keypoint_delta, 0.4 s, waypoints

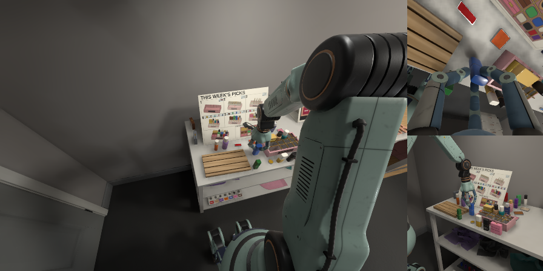R 293 605 428, 14 99 4, 95 -14 28, 23, tips 0 -19 147, 17 9 149, -18 9 149. Base. Camera 693, 0 77 64, 100 0 0

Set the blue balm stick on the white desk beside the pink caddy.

R500508500514498504486502496t500500500i497499499m504499499 B500500500
